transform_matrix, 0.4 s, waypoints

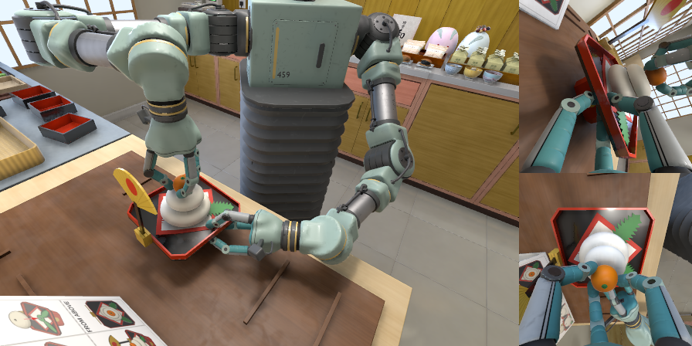R 414 -290 163, 1 0 -100, -27 96 0, 35, tips 0 -22 144, 2 25 140, -29 -7 143. L 463 -232 78, -27 -96 -12, -3 -12 99, 1, tips 0 8 144, 7 -7 147, -3 -8 145. Base. Camera 816 -183 515, -77 10 -63, 8 100 5
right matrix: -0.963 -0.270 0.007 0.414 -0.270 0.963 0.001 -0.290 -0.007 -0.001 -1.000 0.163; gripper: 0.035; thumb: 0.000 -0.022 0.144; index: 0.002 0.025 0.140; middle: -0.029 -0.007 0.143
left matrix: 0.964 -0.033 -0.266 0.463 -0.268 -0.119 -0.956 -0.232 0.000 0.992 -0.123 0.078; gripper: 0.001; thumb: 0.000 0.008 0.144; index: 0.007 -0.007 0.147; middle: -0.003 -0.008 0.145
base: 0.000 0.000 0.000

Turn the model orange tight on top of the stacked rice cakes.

right matrix: -0.993 -0.116 0.006 0.414 -0.116 0.993 0.001 -0.288 -0.006 0.000 -1.000 0.161; gripper: 0.019; thumb: -0.002 0.008 0.126; index: -0.006 -0.024 0.117; middle: 0.027 0.003 0.110
left matrix: 0.967 -0.030 -0.252 0.463 -0.254 -0.119 -0.960 -0.232 -0.001 0.992 -0.123 0.078; gripper: 0.038; thumb: 0.000 -0.020 0.125; index: -0.028 0.016 0.112; middle: 0.027 0.016 0.113
base: 0.000 0.001 0.001
